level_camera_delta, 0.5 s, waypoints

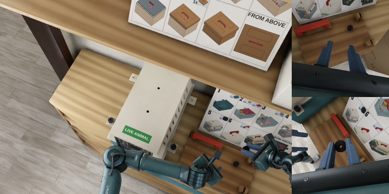R 398 1124 279, -43 79 44, 73 1 69, 24. L 280 1183 230, 50 79 35, 57 0 -82, 34. Base. Camera 2248, 0 91 41, 100 0 0

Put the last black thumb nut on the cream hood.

R501435518500504500492 L606584509500497499500 B500500500
